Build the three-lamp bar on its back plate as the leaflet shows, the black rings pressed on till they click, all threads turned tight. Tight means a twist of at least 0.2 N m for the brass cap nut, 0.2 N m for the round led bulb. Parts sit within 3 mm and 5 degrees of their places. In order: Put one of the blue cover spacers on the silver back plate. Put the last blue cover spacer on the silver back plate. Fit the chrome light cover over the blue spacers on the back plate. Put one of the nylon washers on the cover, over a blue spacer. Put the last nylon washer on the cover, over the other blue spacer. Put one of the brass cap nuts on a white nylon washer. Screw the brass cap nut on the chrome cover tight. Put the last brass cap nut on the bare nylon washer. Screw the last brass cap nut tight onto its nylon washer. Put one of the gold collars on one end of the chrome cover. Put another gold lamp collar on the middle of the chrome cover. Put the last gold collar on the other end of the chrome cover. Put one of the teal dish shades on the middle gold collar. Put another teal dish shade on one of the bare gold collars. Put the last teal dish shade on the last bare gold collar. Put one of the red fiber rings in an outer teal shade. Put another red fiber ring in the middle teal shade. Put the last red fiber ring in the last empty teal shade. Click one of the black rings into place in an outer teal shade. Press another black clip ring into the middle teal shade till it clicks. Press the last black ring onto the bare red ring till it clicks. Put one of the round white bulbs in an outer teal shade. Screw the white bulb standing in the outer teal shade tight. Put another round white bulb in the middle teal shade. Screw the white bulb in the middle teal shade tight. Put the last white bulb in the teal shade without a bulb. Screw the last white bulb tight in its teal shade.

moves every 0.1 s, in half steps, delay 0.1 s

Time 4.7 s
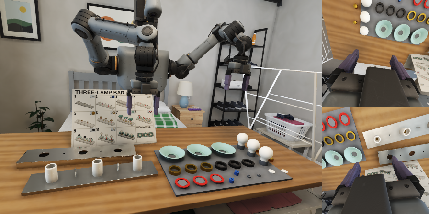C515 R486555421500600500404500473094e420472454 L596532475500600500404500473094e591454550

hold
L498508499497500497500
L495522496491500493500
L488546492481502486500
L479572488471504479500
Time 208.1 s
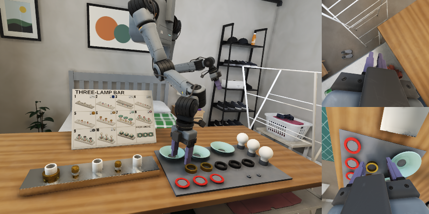C515 R530597413500600500434500575062e506514487 L617547591549587493457517412014e513523637

R553522512500488500500
R524526505
R506524501
R498512500
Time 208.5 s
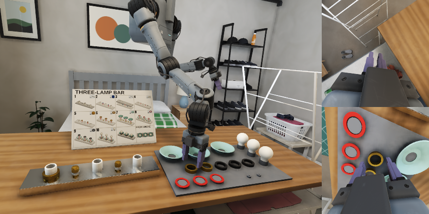C515 R539603415500600500429499570062e511511485 L617547591549587493456517412014e513523636

hold
hold
hold
hold
R502514500
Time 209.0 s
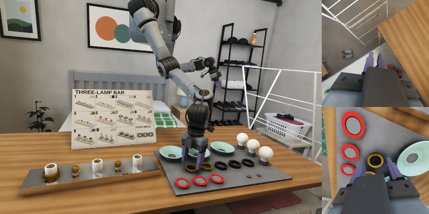C515 R539603415500600500429500570062e511511485 L617547591549587493456517412014e513523636

R502526502
R500528502
R500524500
R502514500
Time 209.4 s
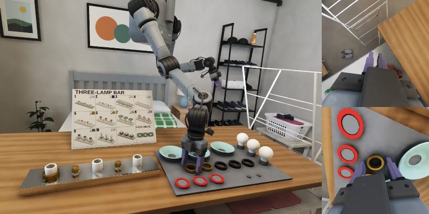C515 R539607415500600500429500570062e511511484 L617547591549587493456517412014e513523636

hold
hold
hold
R498500500500498500485
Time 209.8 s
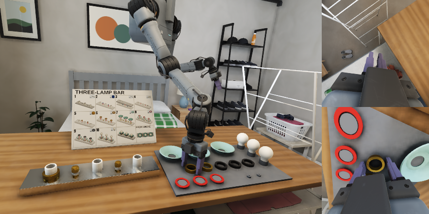C515 R540610415500600500429500570062e511510483 L617547591549587493456517412014e513523636

hold
R500500500
hold
hold
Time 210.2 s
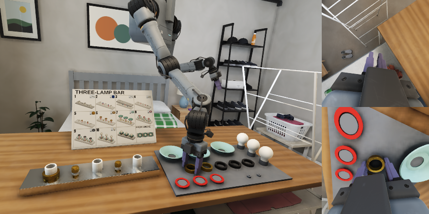C515 R539610415500600500428500570051e511511483 L617547591549587493456517412014e513523636

hold
R500498500500500500494
R500486500
R498472500
R484460496
R463454492
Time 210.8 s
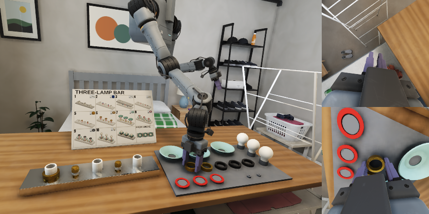C515 R539606415500600500428500570051e511511485 L617547591549587493456517412014e513523636

R427458486
R400466481
R384470479
R380472477
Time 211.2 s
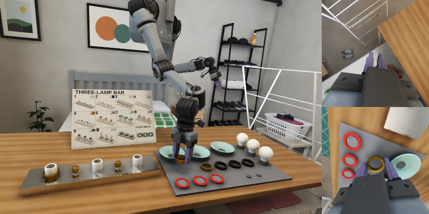C515 R525597413500600500428500570051e503516488 L617547591549587493456517412014e513523636

R378476476500502500500
R376480476
R376484478
R378488476
